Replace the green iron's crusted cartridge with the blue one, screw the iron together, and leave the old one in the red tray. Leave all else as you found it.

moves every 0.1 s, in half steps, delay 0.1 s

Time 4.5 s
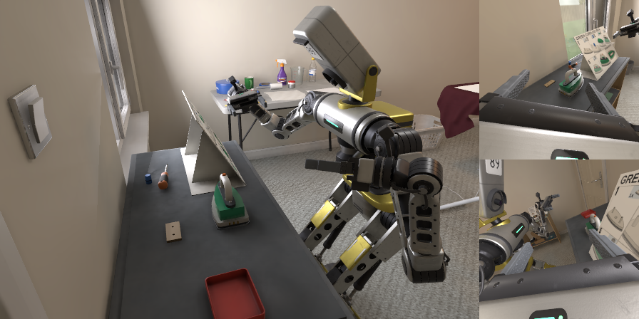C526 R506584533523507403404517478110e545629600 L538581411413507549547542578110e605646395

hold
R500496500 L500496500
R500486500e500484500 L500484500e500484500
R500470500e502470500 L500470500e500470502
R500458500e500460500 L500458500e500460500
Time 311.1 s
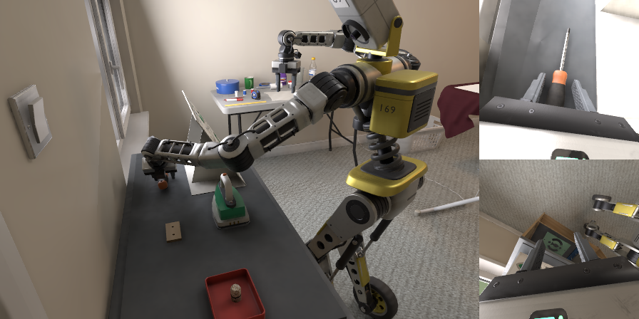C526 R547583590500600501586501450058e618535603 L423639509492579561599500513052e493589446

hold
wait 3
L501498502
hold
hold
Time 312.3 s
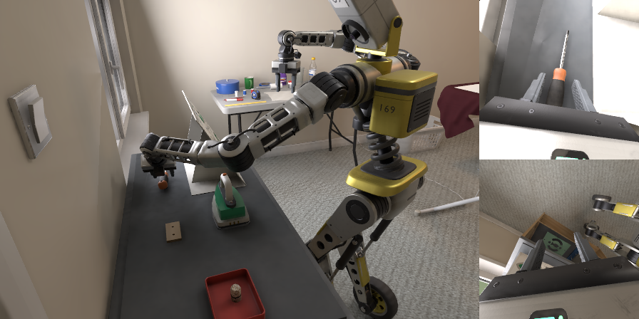C526 R547583590500600501586501450058e618535603 L424632504492579561599500514052e494584437

L522434444505492497500
L524446451505492497500e525466439
L525454455502492499500e534496451
L527458447501488498500e540522459
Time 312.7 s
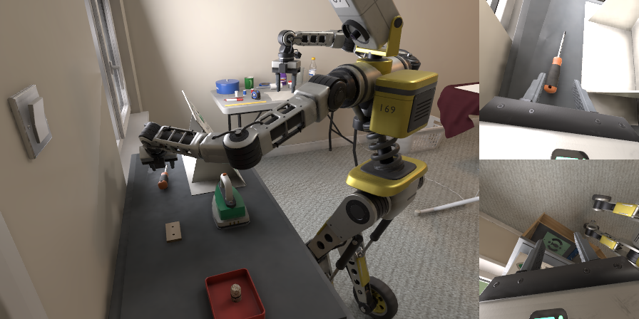C526 R547583590500600501586501450058e618535603 L429618492488577563598499520052e500577423

L527460439498486499500
L523466440496486501500
L519474447494486500500
L512486464496490499500
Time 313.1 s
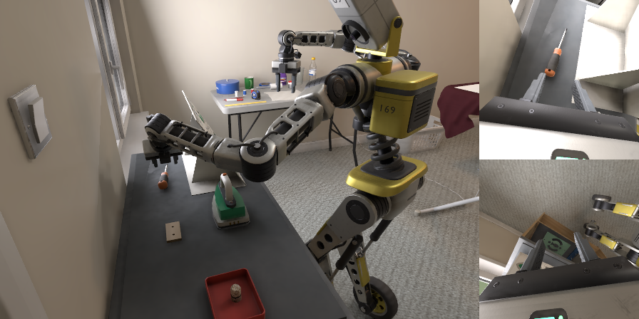C526 R547583590500600501586501450058e618535603 L435610480482578560596500529052e509582416

L507496483498496499500
L501502496
hold
hold
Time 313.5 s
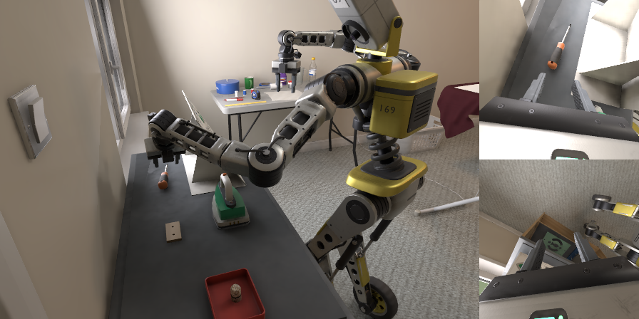C526 R547583590500600501586501450058e618535603 L436609477480579558595500532052e510583415

hold
hold
hold
hold
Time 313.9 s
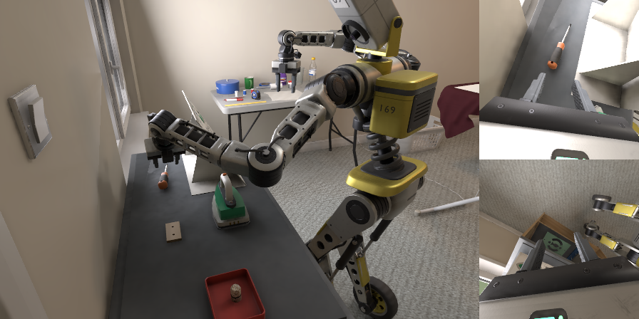C526 R547583590500600501586501450058e618535603 L436609477480579558595500532052e510583415

hold
hold
hold
hold
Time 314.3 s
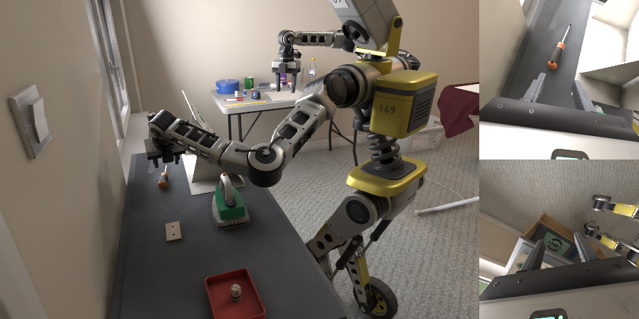C526 R547583590500600501586501450058e618535603 L436609477480579558595500532052e510583415

done
